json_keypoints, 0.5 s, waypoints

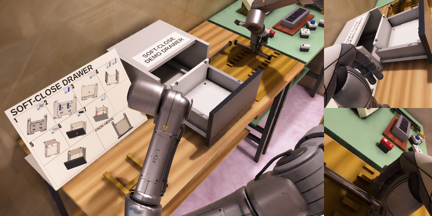R 628 -643 30, 0 0 -100, -1 -100 0, 22, tips 15 31 134, 25 70 135, 7 69 135, -11 43 71. L 504 193 263, 0 0 -100, -56 83 0, 46, tips 13 -20 134, 25 -82 136, 6 -82 135, -11 -82 131. Base. Camera 66 668 976, 47 -52 -71, -74 -67 0
{"right": {"points": [628.1, -643.3, 150.1, 627.9, -622.2, 30.1, 627.6, -664.5, 30.1], "thumb": [15.4, 31.1, 133.8], "index": [25.2, 70.3, 135.0], "middle": [7.1, 68.9, 135.3], "ring": [-10.8, 43.4, 71.3]}, "left": {"points": [503.3, 193.1, 382.9, 484.9, 220.0, 262.8, 522.2, 165.5, 263.0], "thumb": [13.5, -19.7, 134.3], "index": [24.7, -82.0, 135.6], "middle": [6.3, -82.0, 135.3], "ring": [-11.2, -82.4, 131.3]}, "base": [0.0, 0.0, 0.000]}

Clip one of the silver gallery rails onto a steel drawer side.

{"right": {"points": [627.1, -643.2, 141.5, 627.0, -629.4, 21.5, 626.8, -657.5, 21.5], "thumb": [15.9, 37.5, 134.8], "index": [25.2, 62.5, 136.1], "middle": [7.1, 59.0, 135.4], "ring": [-10.8, 43.5, 71.8]}, "left": {"points": [502.9, 193.1, 383.0, 484.5, 220.0, 262.9, 521.8, 165.4, 263.2], "thumb": [13.8, -19.5, 134.3], "index": [24.7, -82.4, 135.6], "ring": [-11.2, -82.2, 131.3]}, "base": [0.0, 0.1, 0.000]}
